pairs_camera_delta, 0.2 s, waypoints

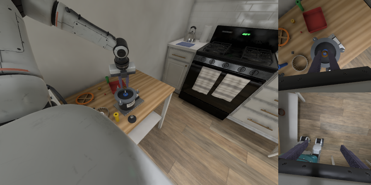R 315 190 97, 0 74 67, 71 47 -52, 128. L -96 -47 603, -7 53 84, 96 -18 20, 25. Base. Head 45 42. Camera 561, 0 -74 -67

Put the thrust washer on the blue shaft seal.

R: position x=+0 y=+0 z=+0 | L: position x=+0 y=+11 z=+10 rotation rx=+0.0 ry=+0.1 rz=-0.1 grip=-24 | base forward=+0 left=+0 turn_left=+0.0
